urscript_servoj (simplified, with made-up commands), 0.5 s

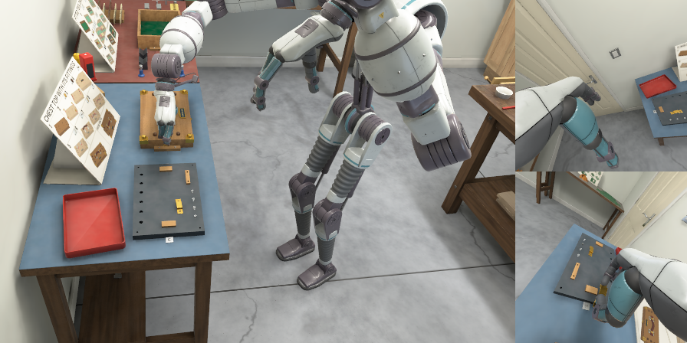R joints 76 48 -83 95 81 -44 -14, 697 -134 925, 1 0 -100, 53 85 1, 12, tips 24 34 134, 26 78 136, 9 55 79. L joints 79 55 -22 103 64 -109 25, 646 427 1415, 0 0 -100, -100 0 0, 119, tips 21 14 152, 30 -130 154, 6 -130 154. Torso joints 554. Base. Camera 1180 1110 1906, -45 -63 -64, -86 51 10
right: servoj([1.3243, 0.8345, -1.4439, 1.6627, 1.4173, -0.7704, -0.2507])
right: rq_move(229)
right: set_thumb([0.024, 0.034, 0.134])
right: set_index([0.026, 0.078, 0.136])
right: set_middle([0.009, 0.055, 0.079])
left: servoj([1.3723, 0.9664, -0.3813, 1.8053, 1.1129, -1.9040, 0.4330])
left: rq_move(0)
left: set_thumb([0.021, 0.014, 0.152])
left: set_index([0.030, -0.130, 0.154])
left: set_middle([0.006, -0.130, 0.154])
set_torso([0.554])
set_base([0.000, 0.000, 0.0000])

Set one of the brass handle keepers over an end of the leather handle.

right: servoj([1.2727, 1.0312, -1.4376, 1.8372, 1.0935, -0.7313, 0.2675])
right: rq_move(255)
right: set_thumb([0.024, 0.041, 0.131])
right: set_index([0.027, 0.071, 0.132])
left: servoj([1.3741, 0.9659, -0.3825, 1.8048, 1.1118, -1.9051, 0.4323])
